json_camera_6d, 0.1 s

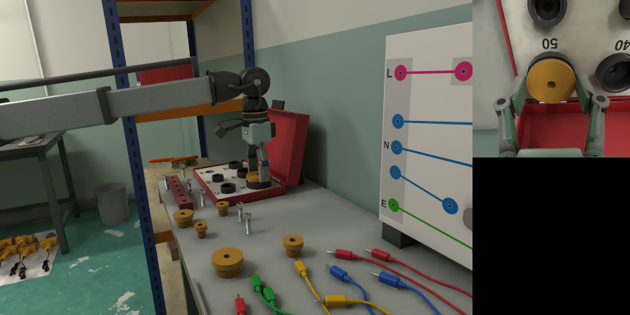R 57 40 825, 7 96 26, -33 -23 92, 61. Camera 310, -8 -96 -26
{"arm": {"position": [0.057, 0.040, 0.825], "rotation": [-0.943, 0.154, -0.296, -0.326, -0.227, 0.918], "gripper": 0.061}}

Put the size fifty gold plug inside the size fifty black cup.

{"arm": {"position": [0.057, 0.044, 0.826], "rotation": [-0.942, 0.156, -0.296, -0.326, -0.226, 0.918], "gripper": 0.052}}
